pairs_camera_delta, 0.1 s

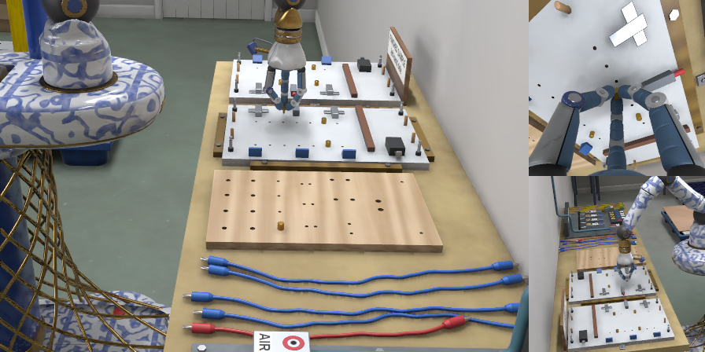R 47 -169 1643, -3 89 46, 87 -20 45, 6, tips 0 -12 146, 9 5 147, -10 5 147. Base. Camera 681, 2 -88 -47

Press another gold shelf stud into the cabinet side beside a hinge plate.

position x=+0 y=+4 z=+3 rotation rx=+0.2 ry=+0.0 rz=-0.2 grip=-6 thumb thumb_x=+0 thumb_y=+10 thumb_z=-5 index index_x=-14 index_y=-8 index_z=-9 middle middle_x=+13 middle_y=-7 middle_z=-8 | base forward=+0 left=+0 turn_left=+0.0
